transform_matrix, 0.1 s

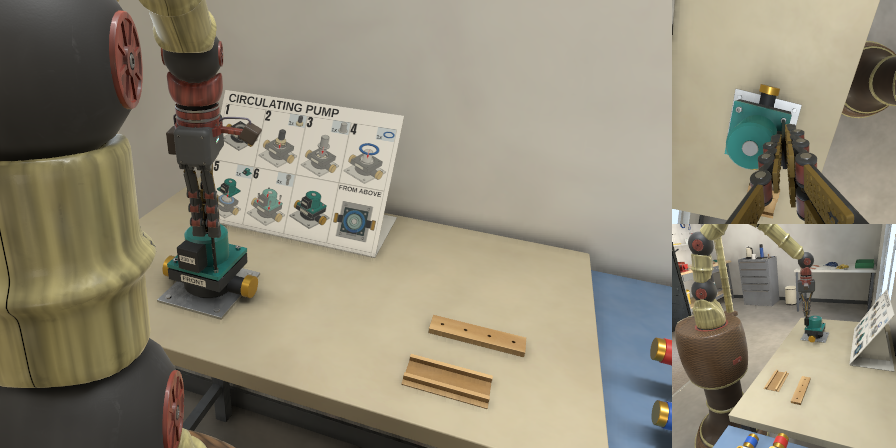R 446 349 168, 0 0 -100, -84 -54 0, 4. Base. Camera -78 -266 618, 72 49 -49, 58 -81 4
matrix: 0.536 -0.844 0.003 0.446 -0.844 -0.536 0.004 0.349 -0.002 -0.005 -1.000 0.168; gripper: 0.004
base: 0.000 0.000 0.000

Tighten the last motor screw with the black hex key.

matrix: 0.033 -0.999 0.002 0.450 -0.999 -0.033 0.009 0.349 -0.009 -0.002 -1.000 0.167; gripper: 0.000
